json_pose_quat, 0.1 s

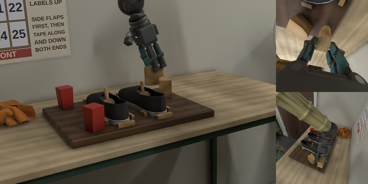R 814 -138 122, -7 -34 -94, 98 -20 1, 41. Camera -215 736 392, 76 -59 -26, -62 -78 -5
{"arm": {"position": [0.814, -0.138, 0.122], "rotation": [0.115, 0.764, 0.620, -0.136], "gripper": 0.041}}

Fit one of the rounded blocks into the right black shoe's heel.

{"arm": {"position": [0.800, -0.127, 0.166], "rotation": [0.124, 0.722, 0.669, -0.128], "gripper": 0.029}}
